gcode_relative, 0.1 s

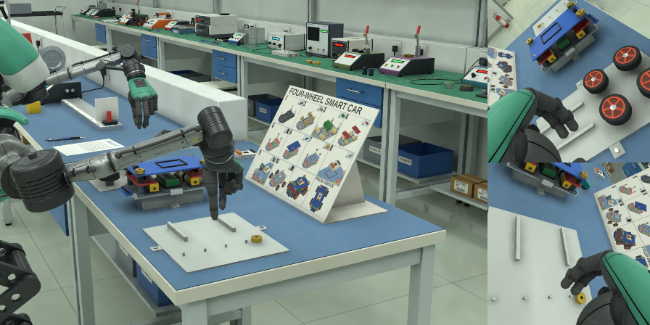R 481 -520 109, 0 0 -100, 53 85 0, 47, tips 15 16 124, 24 78 126, 6 78 126, -10 40 66, -21 39 60. L 568 233 137, 0 0 -100, 0 100 0, 31, tips 15 -23 124, 24 -70 125, 6 -70 125, -10 -40 66, -22 -39 60. Base. Camera -73 -1751 583, 43 86 -27, 89 -45 -1

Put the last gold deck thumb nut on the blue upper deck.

T1 G91 G1 X0.0 Y0.0 Z0.0 A0.0 B0.0 C0.0 S47.7
T2 G91 G1 X0.0 Y0.0 Z0.0 A0.0 B0.0 C0.0 S31.2
M100 (base) 16.4 4.3 0.0
